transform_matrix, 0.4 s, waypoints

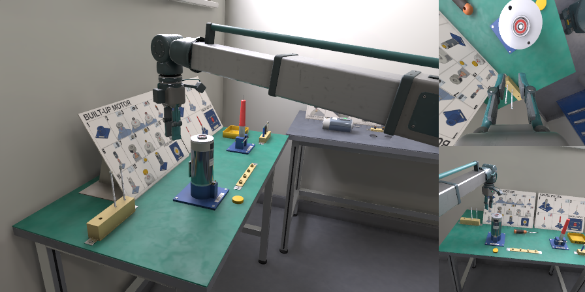R 867 -242 224, -1 0 -100, -84 54 1, 26. Base. Camera 452 498 500, 33 -88 -35, -93 -35 2
matrix: -0.536 -0.844 -0.013 0.867 -0.844 0.536 0.002 -0.242 0.005 0.012 -1.000 0.224; gripper: 0.026
base: 0.000 0.000 0.000

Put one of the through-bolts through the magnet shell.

matrix: -0.871 -0.490 -0.021 0.889 -0.491 0.871 0.003 -0.218 0.017 0.013 -1.000 0.219
